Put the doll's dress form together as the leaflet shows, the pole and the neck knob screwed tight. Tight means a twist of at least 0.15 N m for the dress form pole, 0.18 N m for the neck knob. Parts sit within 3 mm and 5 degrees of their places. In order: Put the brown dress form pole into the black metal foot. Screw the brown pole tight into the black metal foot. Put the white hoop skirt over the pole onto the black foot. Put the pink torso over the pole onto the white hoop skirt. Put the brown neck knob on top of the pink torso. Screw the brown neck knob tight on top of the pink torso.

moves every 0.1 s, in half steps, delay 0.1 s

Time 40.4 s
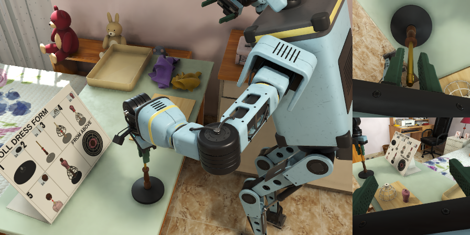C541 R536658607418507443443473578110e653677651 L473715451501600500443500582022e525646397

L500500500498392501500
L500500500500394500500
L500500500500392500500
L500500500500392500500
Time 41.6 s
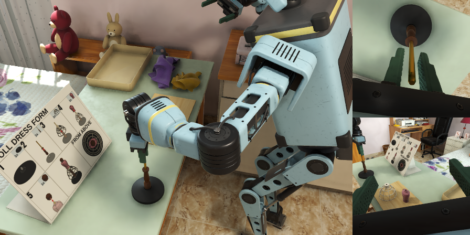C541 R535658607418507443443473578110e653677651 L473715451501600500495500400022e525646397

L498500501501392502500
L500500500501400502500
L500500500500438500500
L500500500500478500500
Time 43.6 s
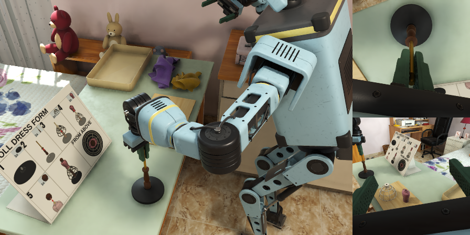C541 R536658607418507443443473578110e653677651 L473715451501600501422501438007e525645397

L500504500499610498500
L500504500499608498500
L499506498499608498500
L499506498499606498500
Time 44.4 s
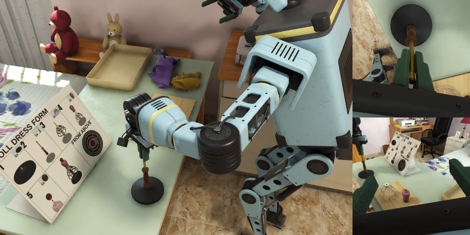C541 R536658607418507443443473578110e653677651 L473715451500600500442500582007e525645397

L498504501500564497500
L501506502500524500500
L501506502500506500500
hold
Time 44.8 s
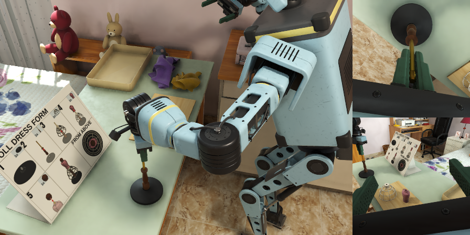C541 R536658606418507443443473578110e653677651 L472715451500600500477500597007e525645397

hold
L501506504500500500514
L501506504500500500512
L501502502
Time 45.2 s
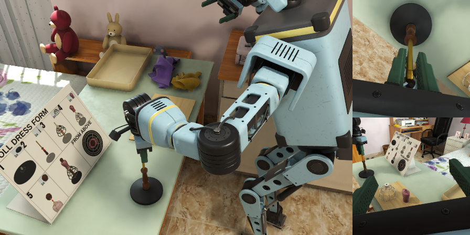C541 R536658607418507443443473578110e653677651 L472715451500600500477500597021e525646397

hold
L500498500500500500536
L500488500
L500472500
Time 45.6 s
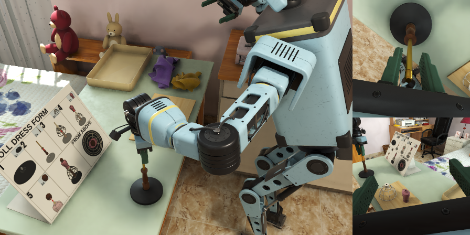C541 R536658607418507443443473578110e653677651 L473715451501600500478500597035e525646397

L501448502500502500500
L502430506
L507424518501508504500
L511430535502514509500
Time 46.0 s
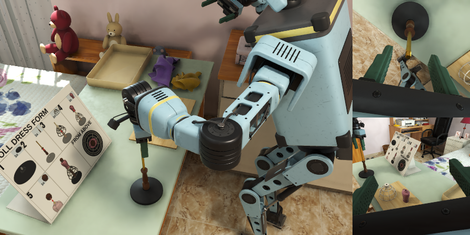C541 R536658607418507443443473578110e653677651 L473702453500600500479500598055e525642396

L517452559503520513500e483554508
L522480578504524517500e472592523
L525504591504528520500e463602537
L526526595504528520500
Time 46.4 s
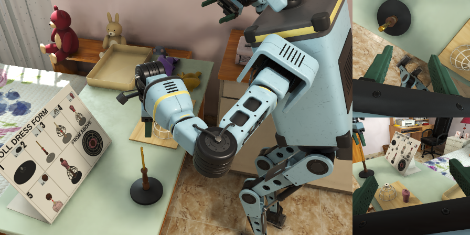C541 R536658607418507443443473578110e653677651 L477694467488599503496496600055e522651399

L524536596504530520500
L524540596505530522500
L523546595505530522500
L524548594505530519500
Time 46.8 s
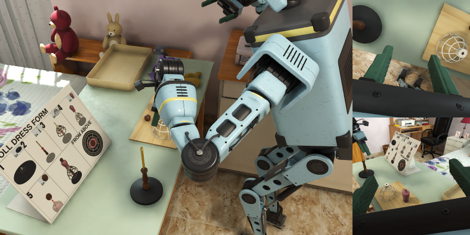C541 R535658607418507443443473578110e653677651 L482702488474596510520495598055e515671409

L523550592505530519500
L523554592505530522500
L522556590505530522500
L521554586504530520500
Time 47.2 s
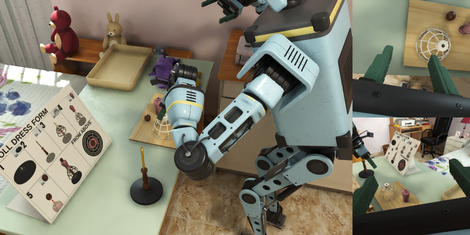C541 R535658607418507443443473578110e653677651 L488713508463590521543496590055e512685422

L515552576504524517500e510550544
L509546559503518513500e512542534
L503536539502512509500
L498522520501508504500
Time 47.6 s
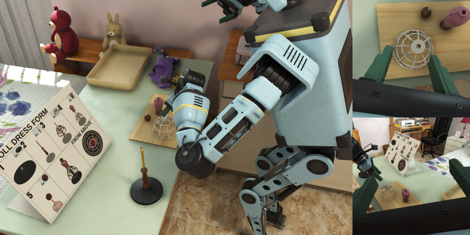C541 R536658607418507443443473578110e653677651 L491723523457585529557500583055e513696432

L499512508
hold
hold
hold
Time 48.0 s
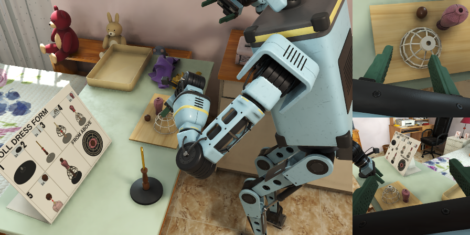C541 R536658607418507443443473578110e653677651 L491726525457584531559501580055e514697433

hold
L502498506
L505496516
L511496530
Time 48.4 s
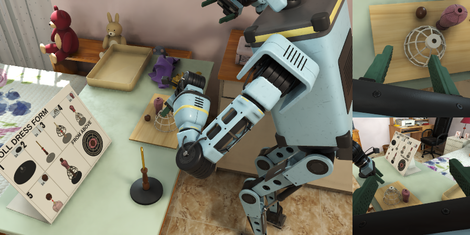C541 R536658607418507443443473578110e653677651 L491726526457585531559501580055e514698434

L514496540502498499500
L508504542
L500518538
L488534533
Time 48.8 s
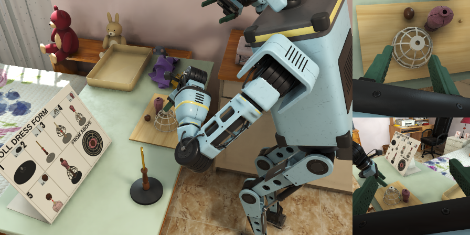C541 R536658607418507443443473578110e653677651 L493726534457585532559500581055e513701443

L480544526
L479544519
L482536512
L489522509
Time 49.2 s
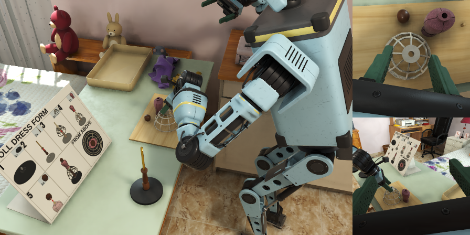C541 R535658607418507443443473578110e653677651 L489735540457585531559500581055e514704447

L494510505
L497504503
hold
hold
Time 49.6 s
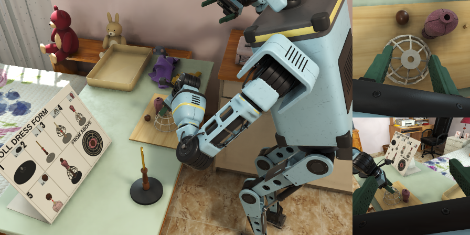C541 R536658607418507443443473578110e653677651 L488737541457584532559500581055e514704448

L502500499500500500491
hold
L500500500500500500491
hold
L500500500500500500491
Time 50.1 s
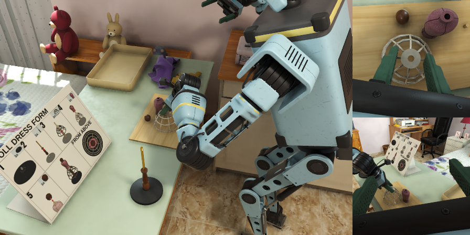C541 R536658607418507443443473578110e653677651 L488737541457584532559500581039e514704448

hold
L500500500500500500491
hold
hold
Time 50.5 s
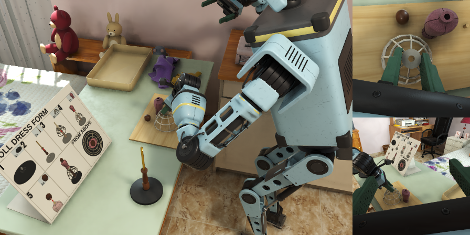C541 R536658607418507443443473578110e653677651 L488737541457584532559500581027e514704448

hold
L500498500500500500491
L500492500
L500484500
L500472500
L500466500
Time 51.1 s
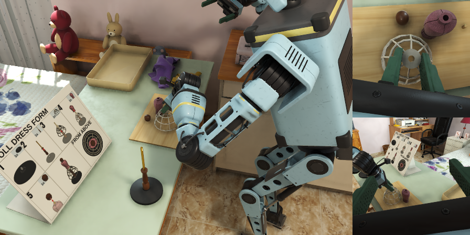C541 R536658607418507443443473578110e653677651 L488736541457584532559500581027e513704448

L500472500
L500482500e499500506
L500490500
hold
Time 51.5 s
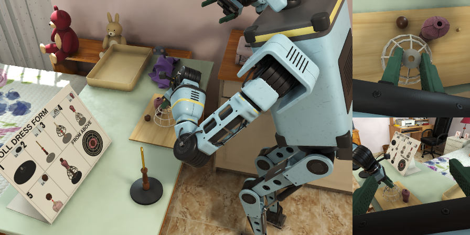C541 R536658607418507443443473578110e653677651 L488730541457584532559500581027e512703449

hold
hold
L497492490500498500500
L494482479500496500500
L489468465500492500500
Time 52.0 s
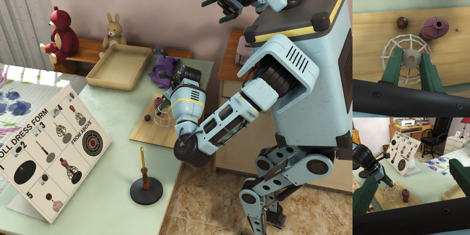C541 R536658607418507443443473578110e653677651 L488729540457584531558500581027e512702449

L483452450500488500500
L480440434500486500500
L479434427499486498500
L478432422499484498500
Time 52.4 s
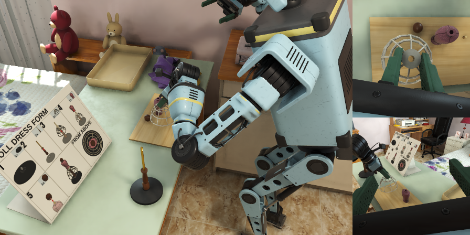C541 R536658607418507443443473578110e653677651 L484719529454584528552500586027e510697441

L478430422500484500500
L480432421500484500500
L481432420499484498500
L481432420499484498500
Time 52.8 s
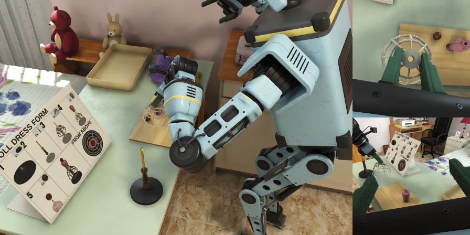C541 R536658607418507443443473578110e653677651 L480704512452585522541500591027e509687429

L483434419500484500500e507424432
L483436416500484500500e518418426
L485438415500484500500e530424429
L485442412500484500500e543416426
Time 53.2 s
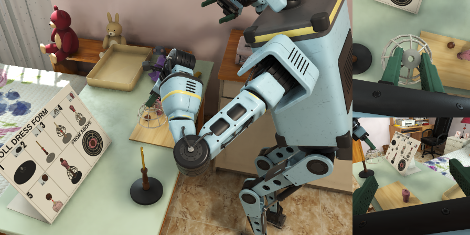C541 R535658607418507443443473578110e653677651 L476689494450585516529500596027e511672414

L486448413499484498500e553398426
L489458426499486498500
L493470441500490500500e568364447
L496476447500492500500e572368462
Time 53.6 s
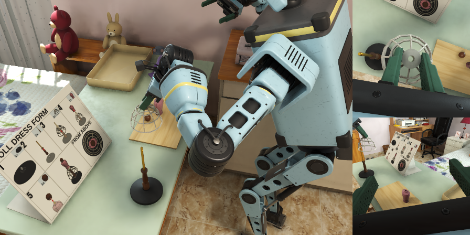C541 R536658606418507443443473578110e653677651 L473678476449585509518500598027e522650399

L494482438500490500500e578388473
L494494423500488500500e588404478
L495512421500488500500
L498532437500490500500
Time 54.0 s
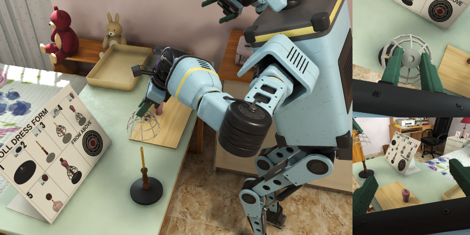C541 R536658607418507443443473578110e653677651 L471675461448585505509500600027e539624392

L499552460
L501564482498496501500
L501566494
L499558498
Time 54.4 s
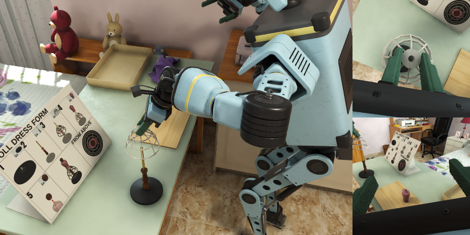C541 R536658607418507443443473578110e653677651 L471685451448585502504500600027e546619391

L500548500
L500530500
L500516500
L500506500
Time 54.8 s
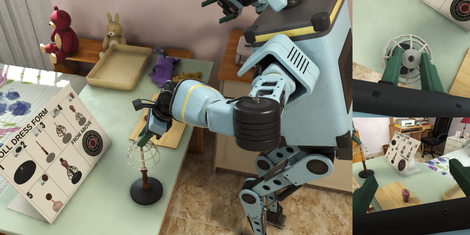C541 R535658607418507443443473578110e653677651 L471695451448585502504500600027e542622391

hold
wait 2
L500500500
L499502498
L497502497
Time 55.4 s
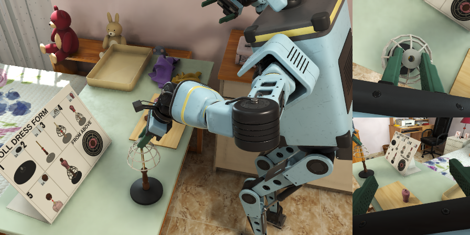C541 R536658607418507443443473578110e653677651 L471696451448585502504500600027e542622392

L499502496
hold
L500500500
hold
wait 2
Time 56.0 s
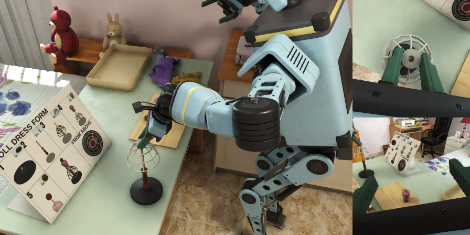C541 R536658607418507443443473578110e653677651 L471697451448585502504500600027e542622392

L500502500502500499500
L499504498
L499506498
L499508498
L498508501
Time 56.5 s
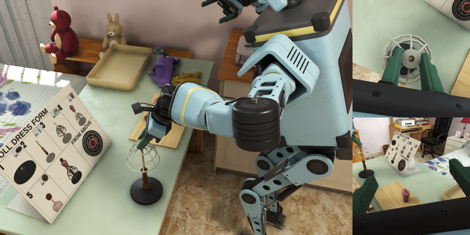C541 R536658607418507443443473578110e653677651 L471697450448586502504499600027e542622392

L498508501
L500506500
hold
hold
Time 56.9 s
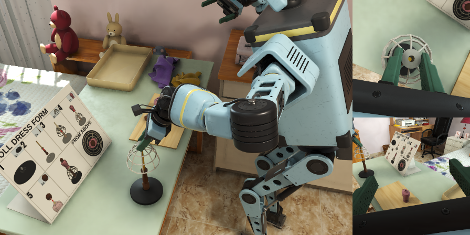C541 R536658607418507443443473578110e653677651 L471699450448586502503499600027e541623392

hold
L500510500
L500520500
L500536500
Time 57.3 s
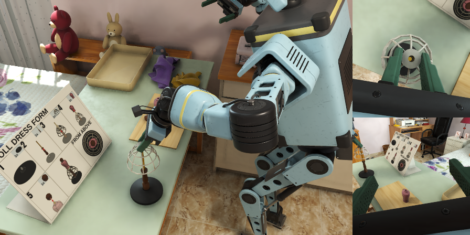C541 R536658607418507443443473578110e653677651 L471701450448586502504499600027e541623392

L500550500e484528500
L500558500e480534501
L498560501e478534502
L498558501
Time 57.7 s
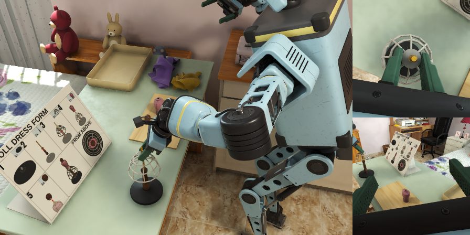C541 R536658607418507443443473578110e653677651 L471712450448586502504499600027e537629392

L500558500
L498548501
L498538501
L498526501
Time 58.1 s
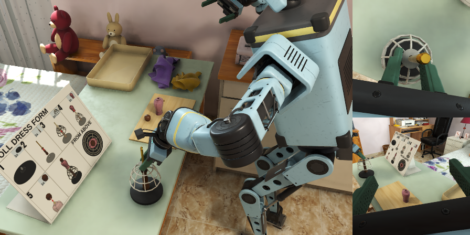C541 R536658607418507443443473578110e653677652 L471723450449586502503499600027e533635393

L498514501
hold
hold
L498500501500500500514
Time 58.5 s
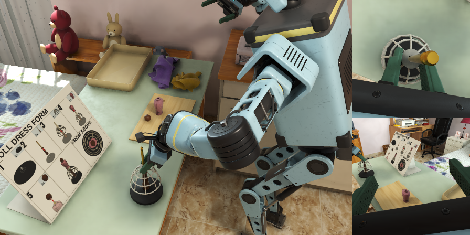C541 R536658607418507443443473578110e653677651 L471726450449586502504499600027e532637393

L498500501500500500512
hold
hold
L502498499500500500540
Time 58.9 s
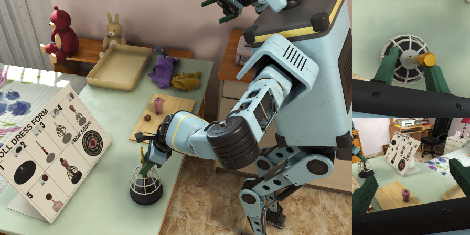C541 R535658607418507443443473578110e653677651 L471726451449586502504499600039e532638393

L504488499500500500540
L507476499500500500533
L506456501
L501440502
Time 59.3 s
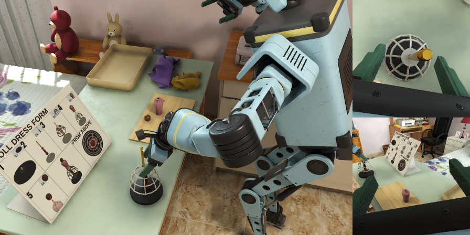C541 R535658607418507443443473578110e653677651 L472722450449586502504499600080e533635393

L484430505498502501500
L467428514
L456436531
L451448550497502500500
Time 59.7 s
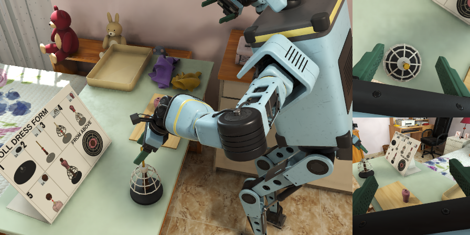C541 R536658607418507443443473578110e653677651 L467707453448585502504500600080e536630392

L460466571
L474482585498500501500
L492496594e427610556
L505508599497500503500
